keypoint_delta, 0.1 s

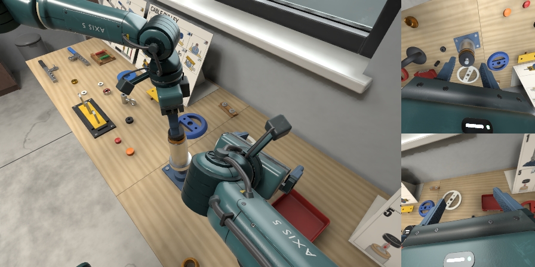R 121 361 266, 55 56 62, 73 2 -68, 110. L -79 400 398, -1 100 0, -24 0 97, 56. Base. Camera 654, -2 75 66, 100 3 0

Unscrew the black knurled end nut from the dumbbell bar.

R500500500 L504521497502500502500500502 B500500500
